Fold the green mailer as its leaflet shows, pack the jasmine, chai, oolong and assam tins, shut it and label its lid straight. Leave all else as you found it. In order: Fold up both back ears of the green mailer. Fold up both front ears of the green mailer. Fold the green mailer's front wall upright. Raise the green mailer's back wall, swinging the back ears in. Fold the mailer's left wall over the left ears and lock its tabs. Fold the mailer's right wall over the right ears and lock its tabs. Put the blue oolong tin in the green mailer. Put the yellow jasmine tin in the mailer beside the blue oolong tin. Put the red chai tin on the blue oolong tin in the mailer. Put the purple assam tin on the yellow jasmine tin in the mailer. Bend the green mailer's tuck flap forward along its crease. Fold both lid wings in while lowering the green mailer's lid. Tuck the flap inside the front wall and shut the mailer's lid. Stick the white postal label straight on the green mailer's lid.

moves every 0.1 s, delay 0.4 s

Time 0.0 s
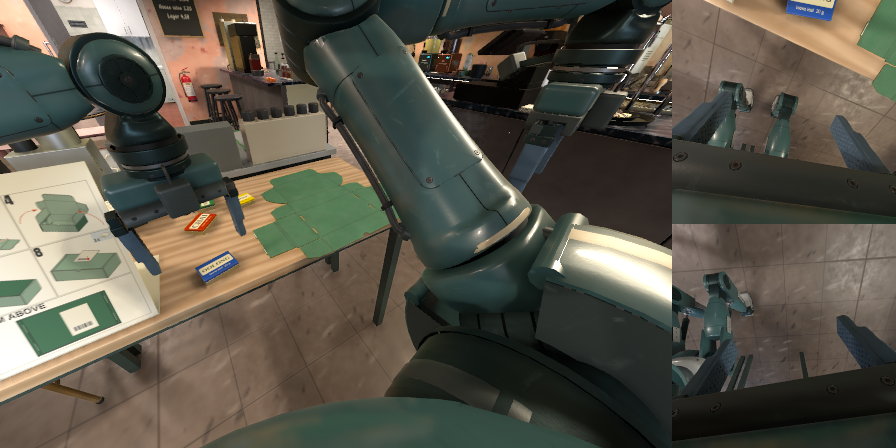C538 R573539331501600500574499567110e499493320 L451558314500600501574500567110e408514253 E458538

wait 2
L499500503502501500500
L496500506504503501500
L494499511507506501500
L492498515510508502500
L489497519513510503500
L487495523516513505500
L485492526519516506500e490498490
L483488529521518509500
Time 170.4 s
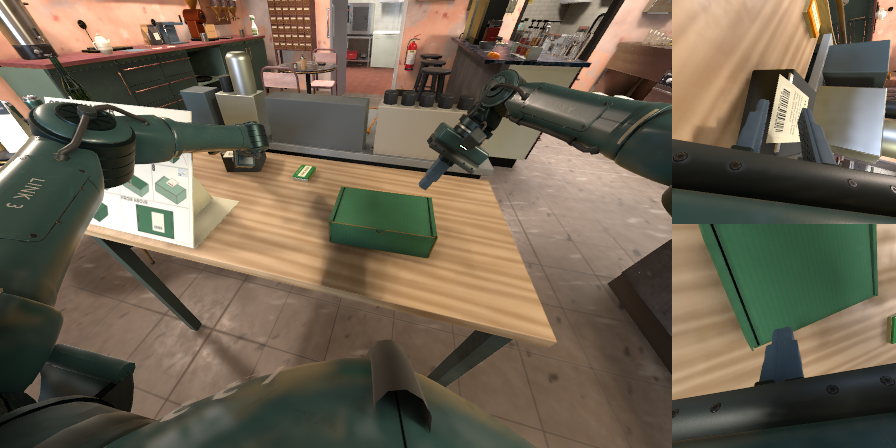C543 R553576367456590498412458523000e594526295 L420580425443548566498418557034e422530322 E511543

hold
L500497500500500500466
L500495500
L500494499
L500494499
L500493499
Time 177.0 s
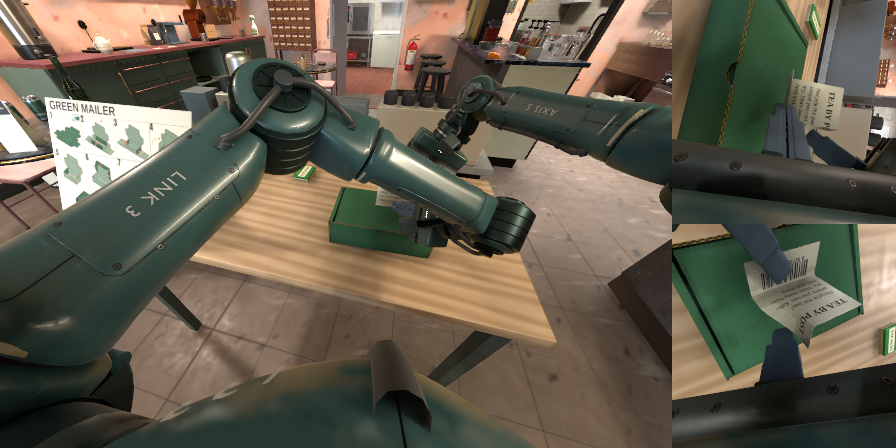C543 R541578364456590498413458524000e593525295 L533576350462548579512418556000e486519313 E511543

R500510500
hold
hold
L500500501500500500514
hold
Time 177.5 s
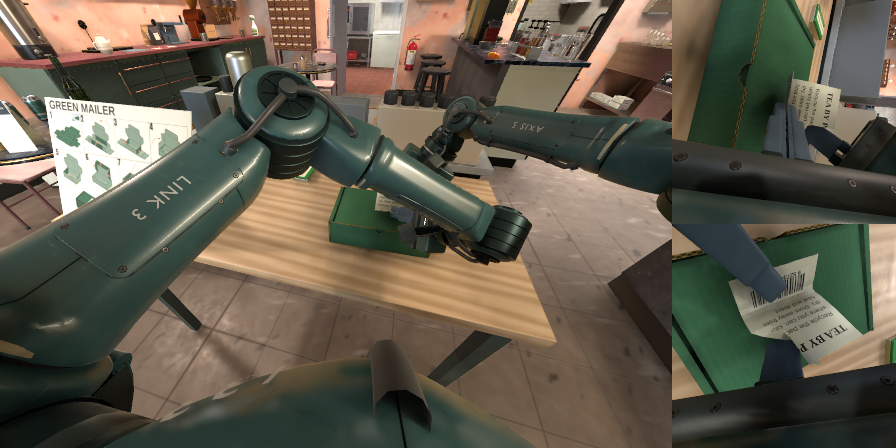C543 R536584361456590499413458524000e594527295 L533579350462548579512418556000e487521313 E511543

hold
L500500500
hold
L500499498
L499497495
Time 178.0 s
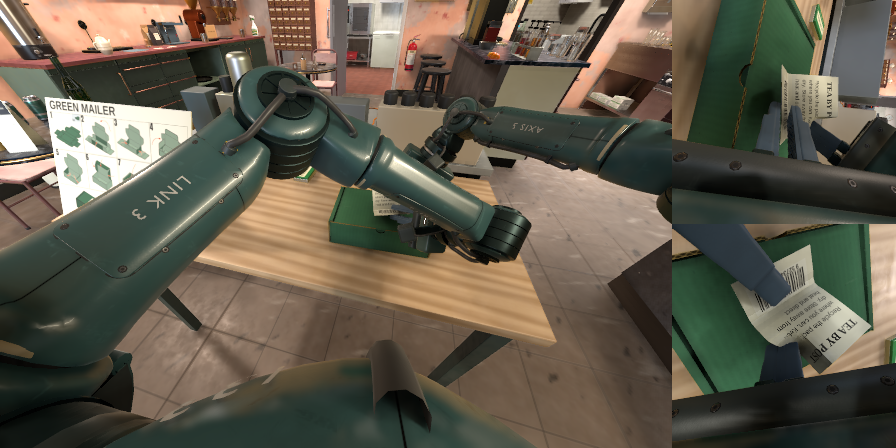C543 R536585361456590499413458524000e594527295 L533578350462548579512418556014e487521313 E511543

L498494489
L496490485
L493486481
R500502499 L489482481e494479496
R500496497 L477480487e485468496
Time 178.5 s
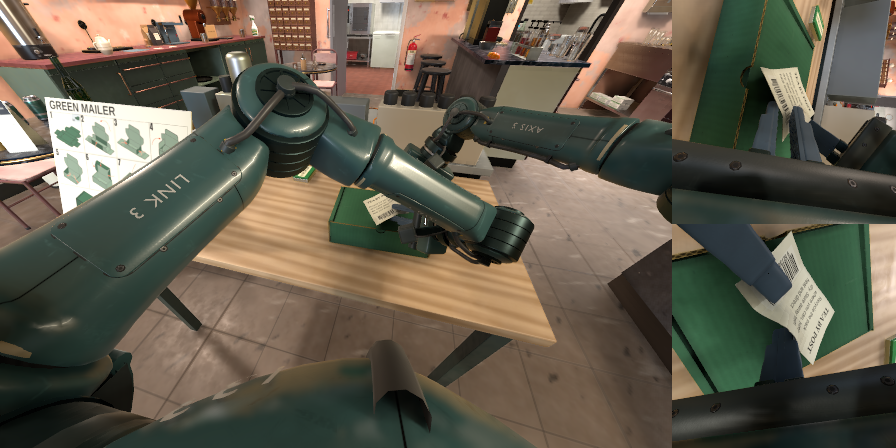C543 R536585361456590499413458524000e594527295 L533578348462548579512418556014e487520313 E511543

R499490494 L464479496500500500536e475459495
R497492488 L454479504e466456494
R496499483 L452479508e462460494
R498508487 L451478512e456469497
R499511495 L452480515
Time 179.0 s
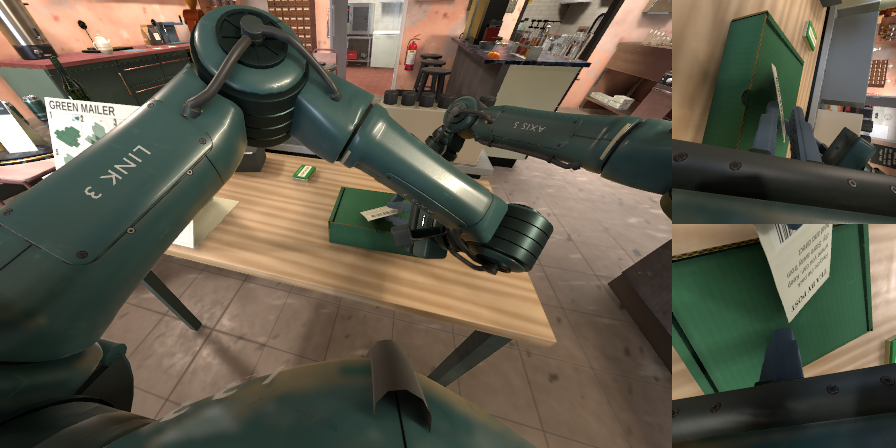C543 R536584361456590498413458524000e594527295 L525569340462548579512418556014e483511311 E511543

R500510500 L454481516
R500504500 L458483515
R500498500 L475490509
R500492498
R498490490 L500499500500499501500
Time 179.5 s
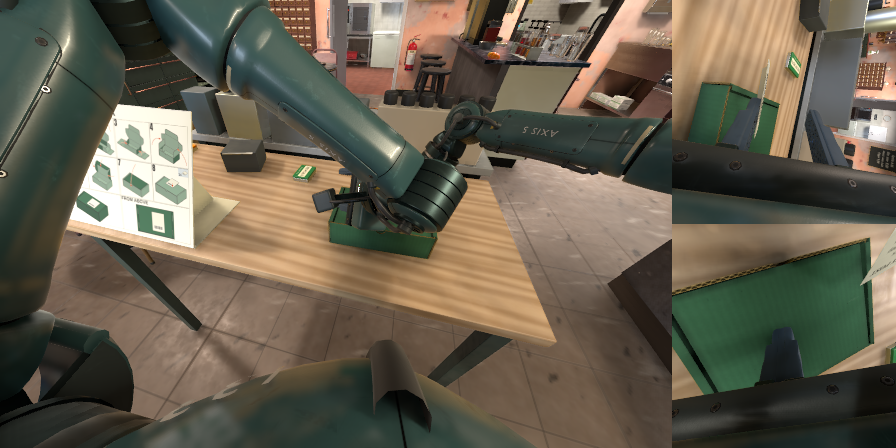C543 R535585356456590499413458524000e598525292 L501559345463548579512418556050e462493310 E511543

R496493481
R495501481
R497507486
R498509493
R499509497
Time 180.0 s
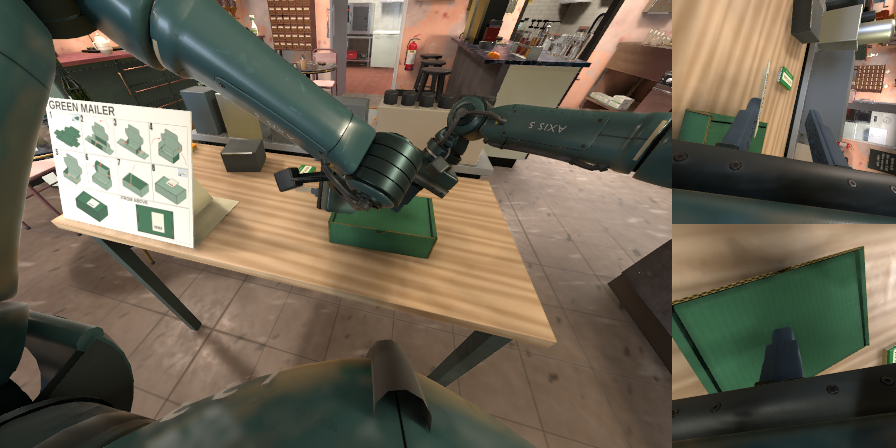C543 R535582353456590499413458524000e599524292 L492555348462548579512418556050e449489309 E511543

R500506499
R500504500
hold
R500503500
hold
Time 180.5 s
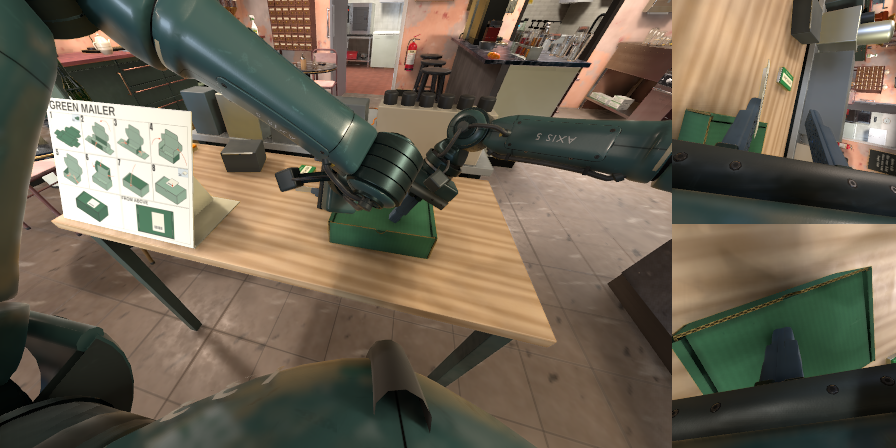C543 R533585348456590499413458524000e602524289 L492555348462548579512418556050e450489309 E511543

hold
R501492500
R503481499499500499540
R513469496500501500540
R524465492500500500540
R533463490500500500538 L500500500
R535463490
R536463489e516486479
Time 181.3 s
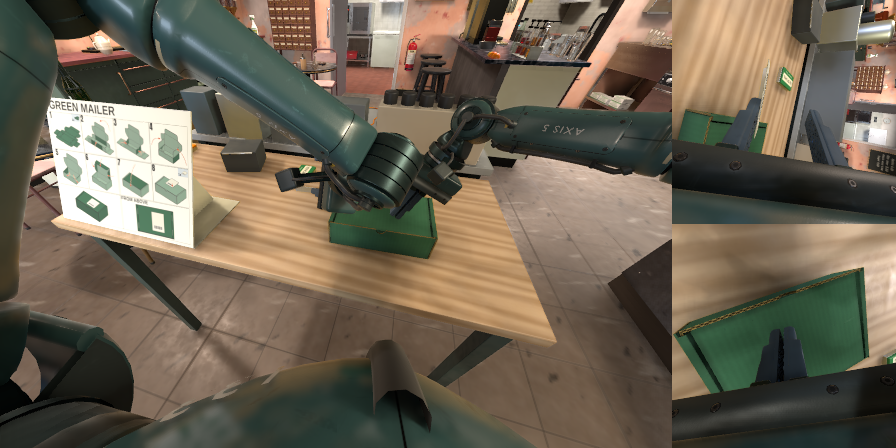C543 R534580347457590498412458525008e603522289 L492555348462548579512418556050e450489309 E511543

R534465490e514488480
R522478493e508492487
R508492497
R500500500
hold
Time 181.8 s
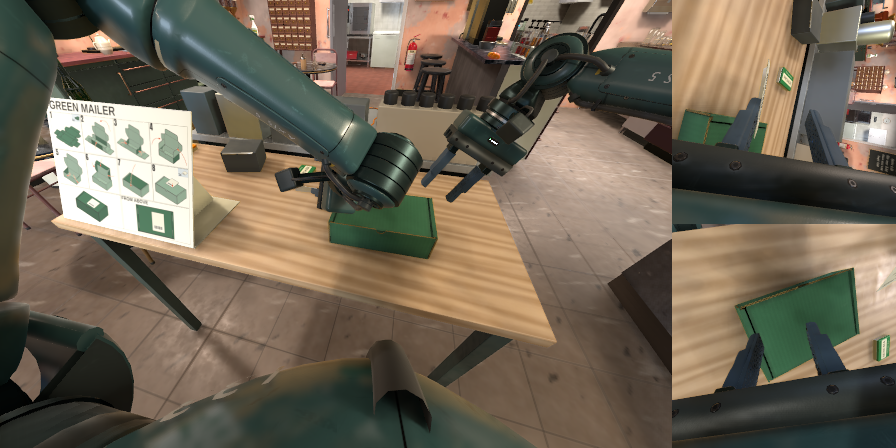C543 R551561342456590499413458525050e612515279 L492555348462548579512418556050e450489309 E511543

R500501500500500500460 L500500500500500500460
R499509512500500500460 L500500500500500500460
R498522530500500500460 L500500500500500500460
R496533542500500500462 L500501500500500500461
R496536546
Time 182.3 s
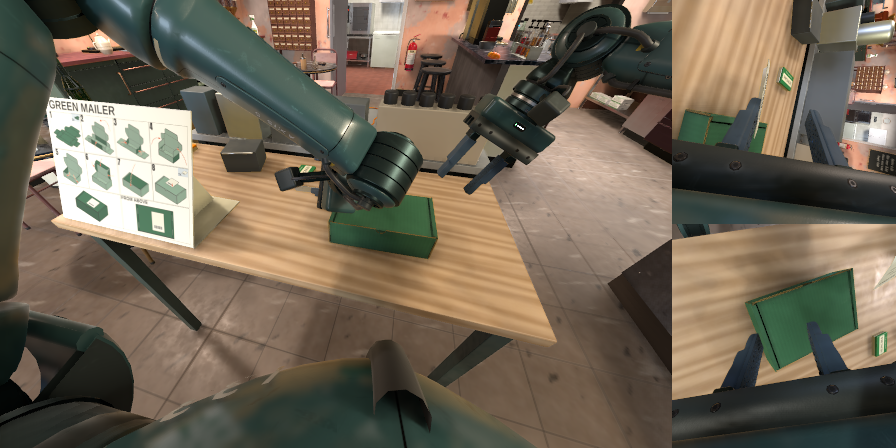C543 R555557341456590498413458525050e614513275 L492555348462548579512418556050e449489309 E511543

R496532542 L500500500
R497527535
R498518523
R499508511
R500501503 L510501501500502499500
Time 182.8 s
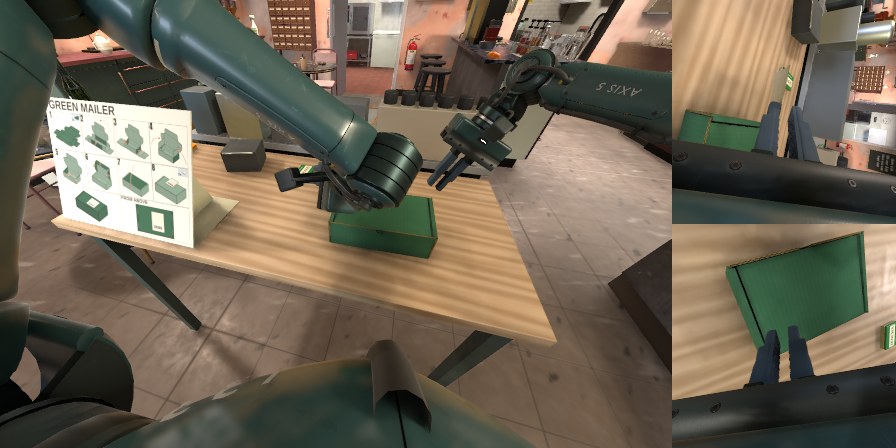C543 R554570358456590498413458525007e605520287 L492555348462548579512418556007e450489309 E511543

L526503504499504498500
L539505506499505497500
L543505507499505496500
L544505506500505496500
L543504506500506496500
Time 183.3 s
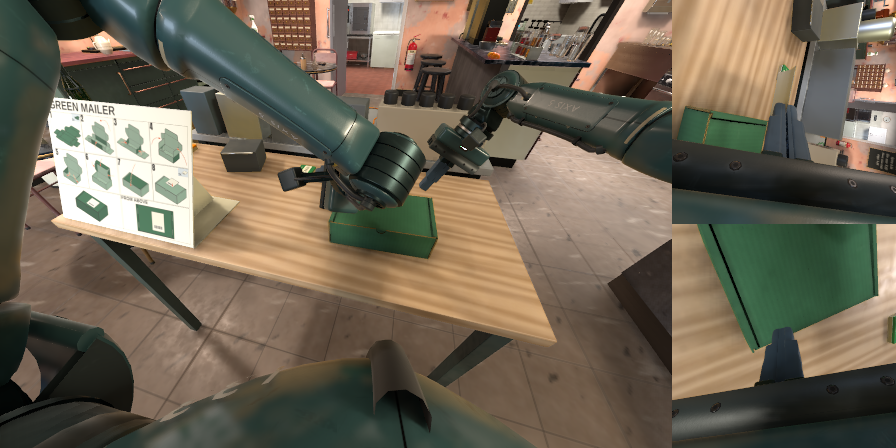C543 R553576366456590498413458525000e595525294 L495555348463549579512418556000e450490309 E511543

L544505506499506496500
L543505507499506496500e526509498
L544505506499506496500
L543504506499506496500
L532503504500504497500
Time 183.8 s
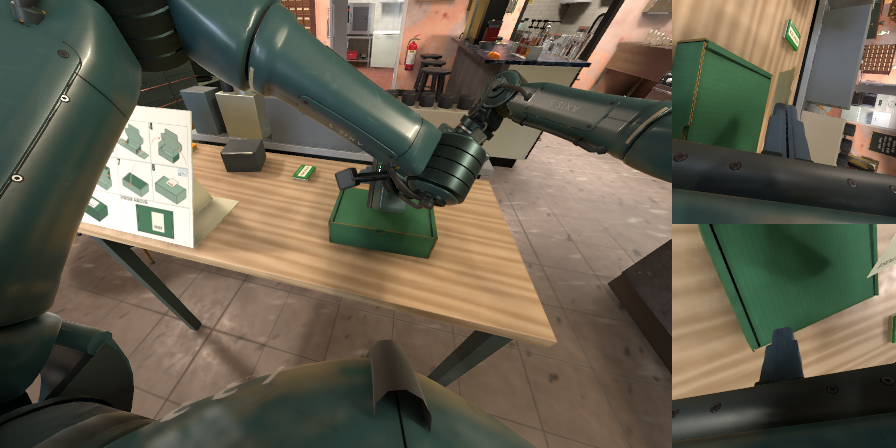C543 R553576366456590499413458525000e595525294 L517557352474552582512418556000e463495311 E511543

L516502502
L503500500500501499500
hold
hold
R498500500 L500505500
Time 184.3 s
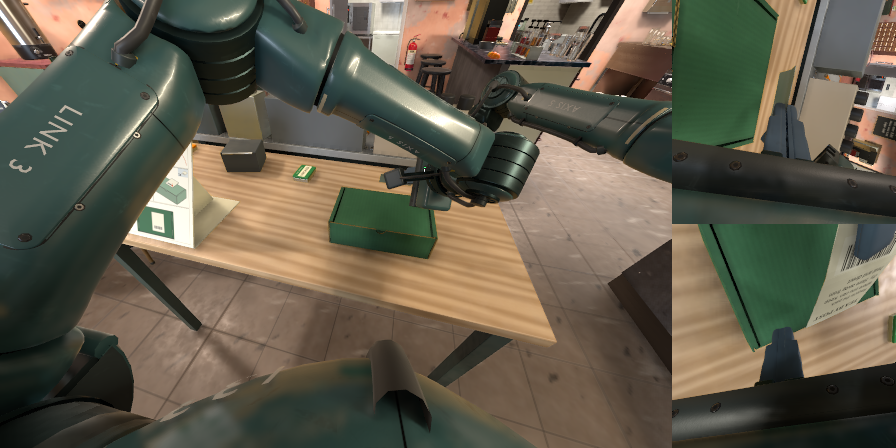C543 R553576366456590499413458525000e595525294 L536560355484554583512418556000e476501310 E511543

R494500500 L501513500
R490500500 L501519499
R490500500 L501519498
R490500499 L500517496
R490500499 L499516494
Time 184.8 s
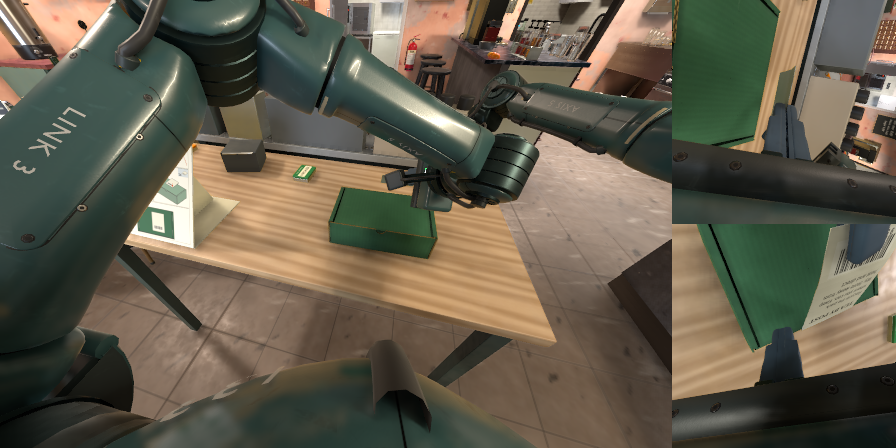C543 R552576366456590499413458525000e595525294 L537561355485554583512418556000e476501310 E511543

R490500499 L498514493
R490499499 L498513492
R488501498 L499513493
R485503496 L499513493
R481507493 L499514494
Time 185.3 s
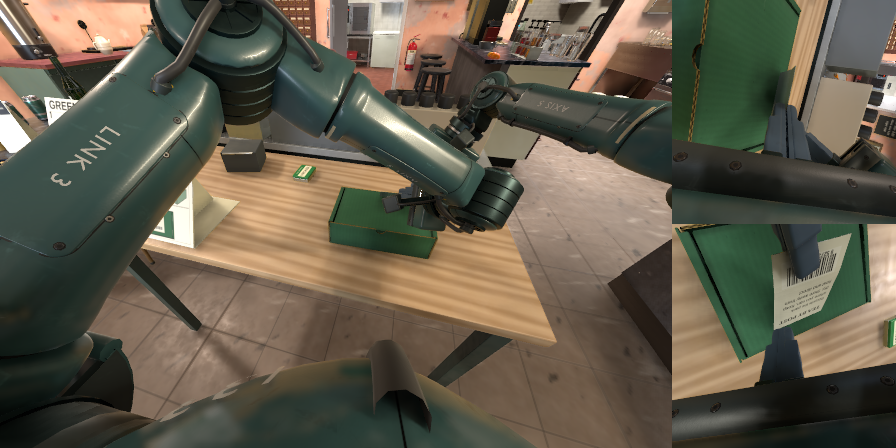C543 R547576366457590499413458525000e594525295 L537570353485554583512418556000e479505311 E511543

R478510491 L499513496e502510504
R481512491 L499510497e500511505
R488514495 L499505499e498510506
R495515499 L500501500e498506504
R498516500 Le499503502
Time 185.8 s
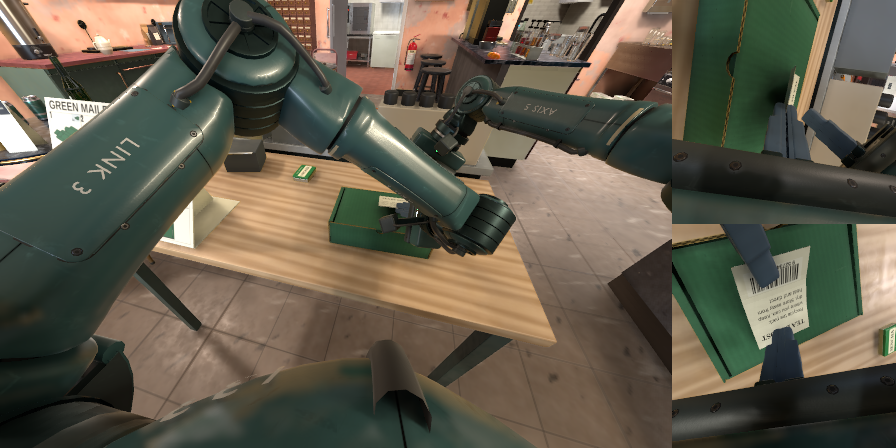C543 R540578364457590499413458525000e593525295 L536577350484554583512418556000e481508312 E511543

R499512500
R500507500 L500500500
R500507500
hold
L500500500500500500513
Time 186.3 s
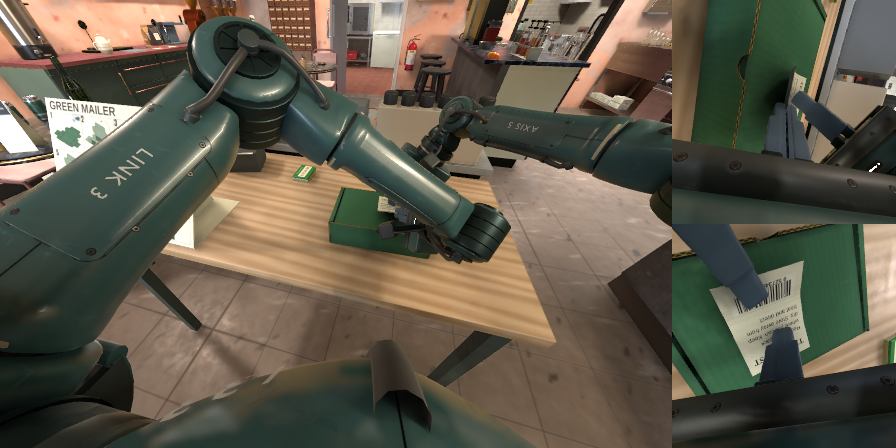C543 R535584362456590499413458525000e593527296 L536579349484554583512418556000e480512314 E511543

hold
hold
hold
hold
hold
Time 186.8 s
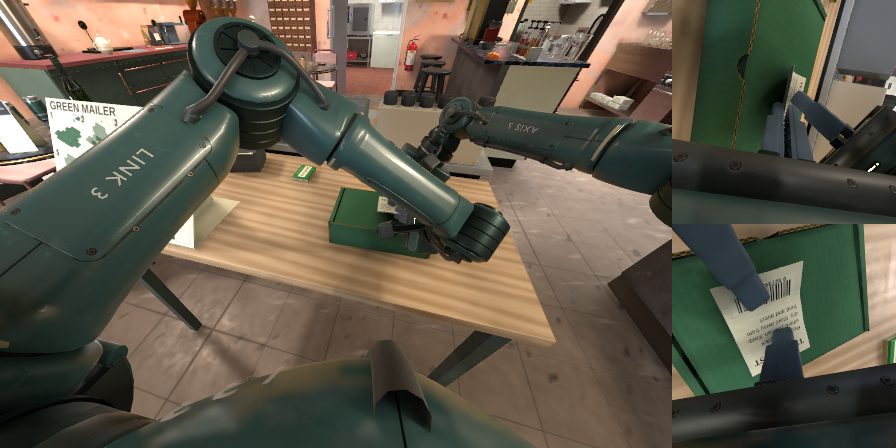C543 R535584362456590499413458525000e593527296 L536579350484554583512418556008e480513314 E511543

hold
hold
hold
L500499498
L499497494
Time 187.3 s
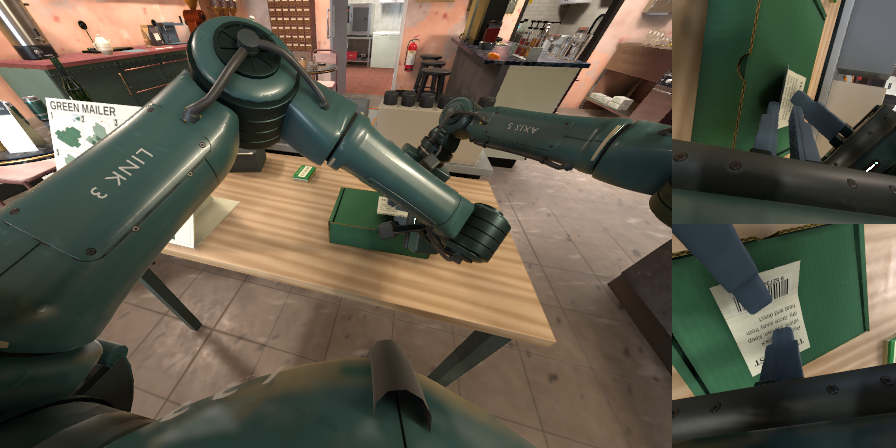C543 R535585362456590499413458524000e593527296 L536579349484554583512418556013e480512314 E511543

L498495491
L498494490
L497492489
L496490486
L497492489
L499496495
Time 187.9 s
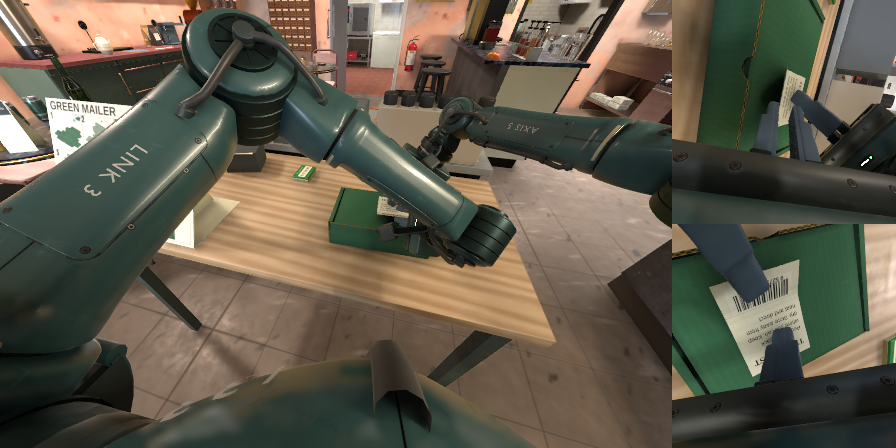C543 R535585362456590499413458524000e593527296 L535577346485554583512418556013e480511314 E511543

hold
hold
hold
hold
hold
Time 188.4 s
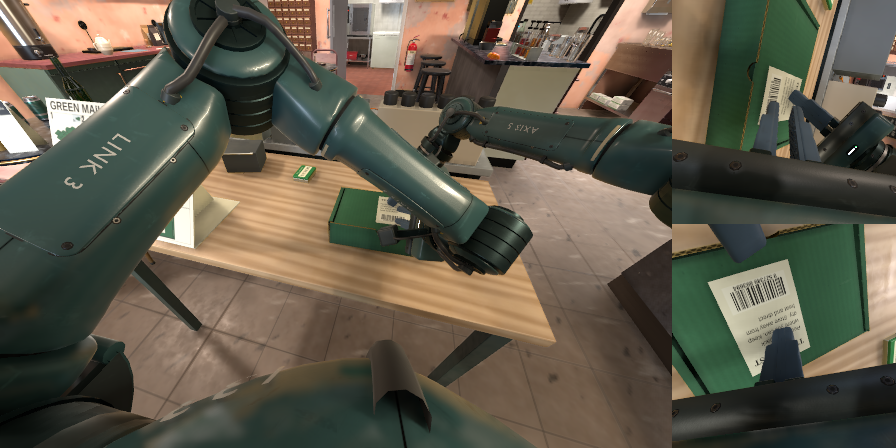C543 R535585362456590499413458524000e593528296 L534574341484554583512418556013e479508313 E511543

L500502501
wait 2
R501505500 L498498500
R501498498 L483487497
R501492495 L466474495500500500537
R498492487 L455470496
R496497481 L451474500
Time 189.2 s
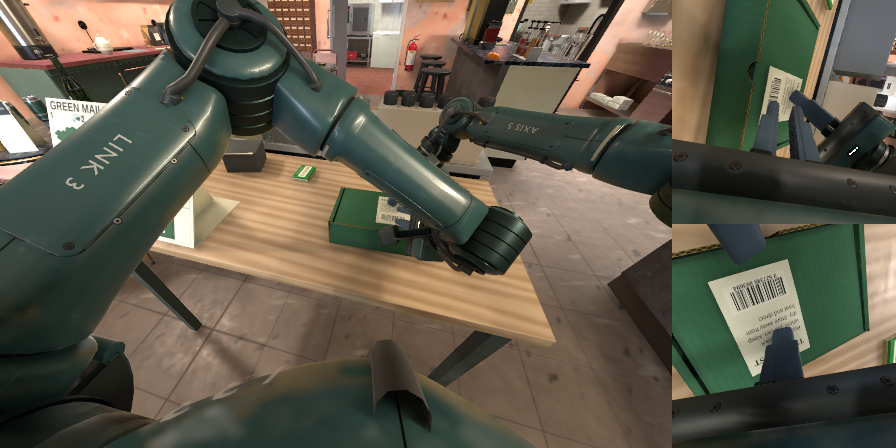C543 R535584362456590499413458524000e593527296 L534574341484554583512418556013e479508313 E511543

R497508485 L449478505
R499512494 L447480508
R500510500e499501501 L446481509
L448482509
R501504500 L461487507
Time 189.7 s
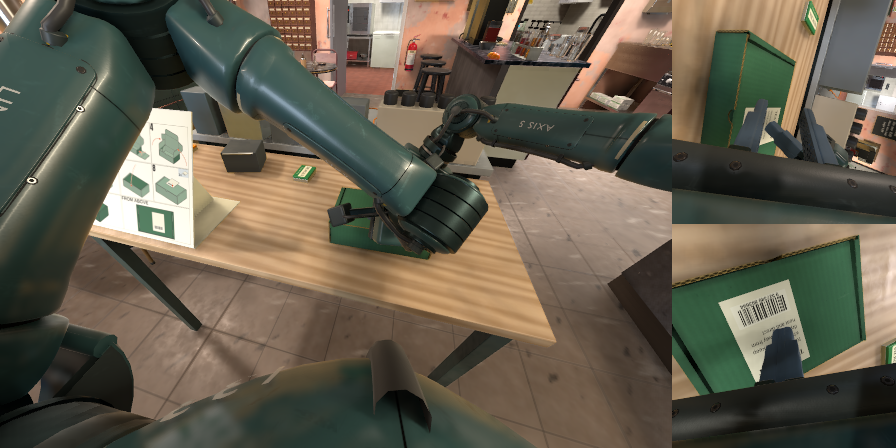C543 R534583356456590499413458525000e596525293 L515562340485554583512418556041e462499314 E511543

R501502500 L474492505
R500496497 L487496502
R498490492
R496490483
R495497477 L501499500
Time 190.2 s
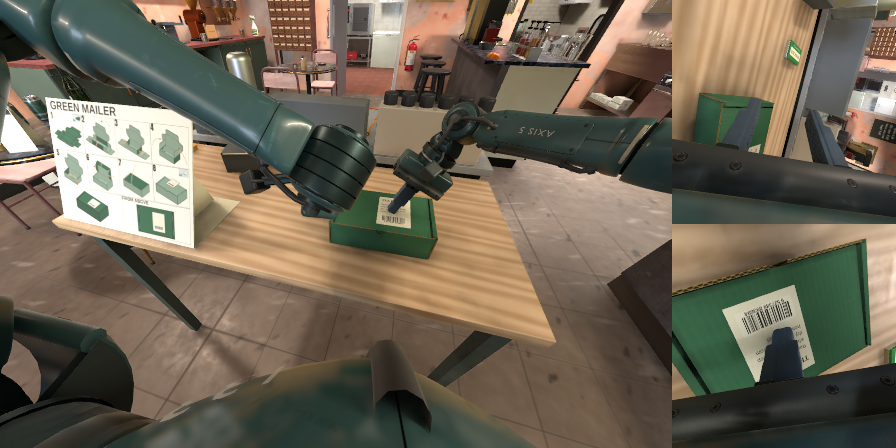C543 R534585356456590499413458525000e598525293 L491553343485554583512418556050e434493311 E511543

R496507483
R498512492
R500511499
R500507500
hold
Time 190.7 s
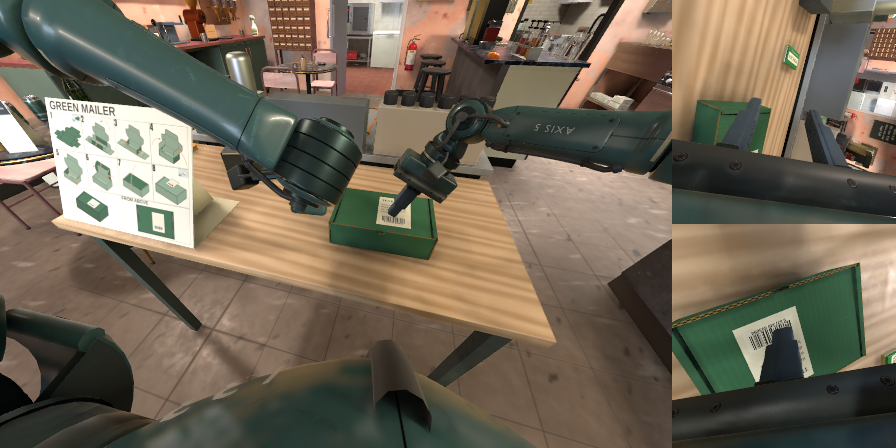C543 R532582348456590499413458525000e601522290 L489553344485554583512418556050e429493310 E511543

hold
hold
R502494500
R506484499499500500540
R513471501500500500540
R522465502500500500540
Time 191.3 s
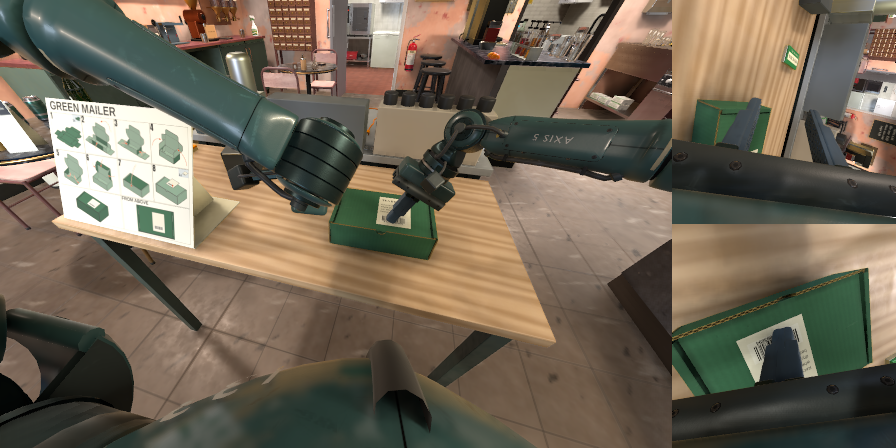C543 R532585348456590499413458525000e602523290 L489553344485554583512418556050e430493310 E511543

R528462504500500500540
R531463504500500500534
R532461504
R530464503
R519477502
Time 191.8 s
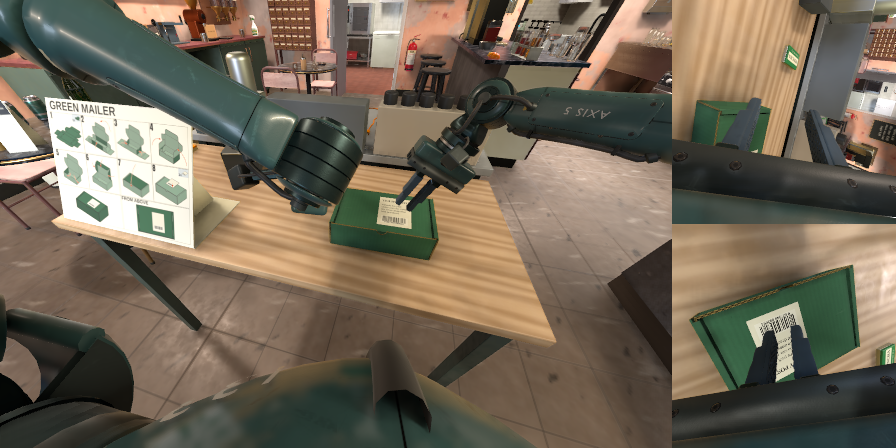C543 R539573348456590499413458525021e604520287 L489553344485554583512418556050e430493310 E511543

R507492501
hold
hold
hold
hold
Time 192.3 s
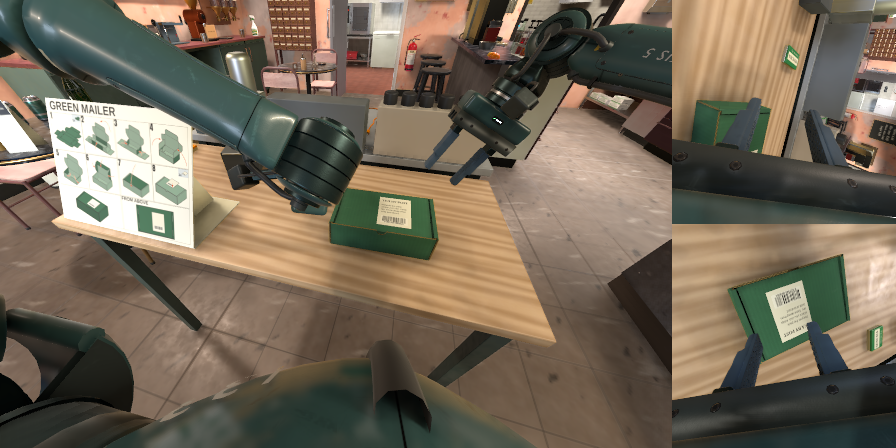C543 R552557350456590499413458525051e607514282 L489553344485554583512418556050e430493310 E511543

hold
hold
hold
hold
hold
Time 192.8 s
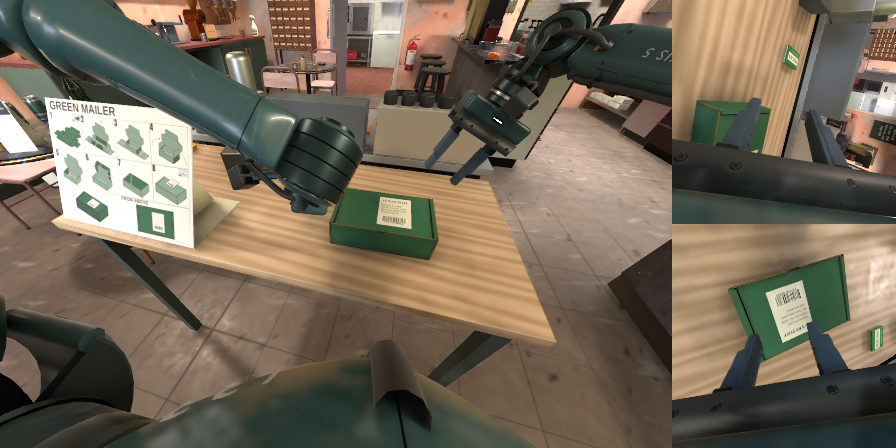C543 R552557350456590499413458525051e607514282 L489553344485554583512418556050e430493310 E511543

hold
hold
hold
hold
hold
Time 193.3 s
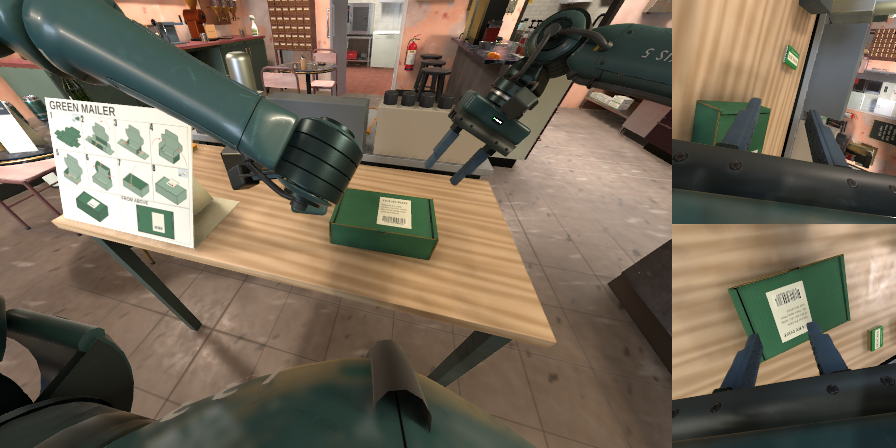C543 R552557350456590499413458525051e607514282 L489553344485554583512418556050e430493310 E511543

done
